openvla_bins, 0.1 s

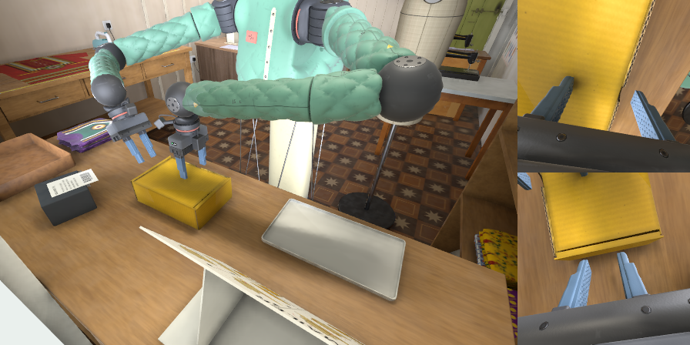R -344 -50 812, 39 88 28, -49 45 -75, 35. L -196 -15 797, -2 82 57, 49 -49 72, 75. Base. Camera 1390, 0 -81 -59

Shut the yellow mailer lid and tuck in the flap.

121 119 127 118 123 139 71 128 126 127 128 128 128 174 128 128 128
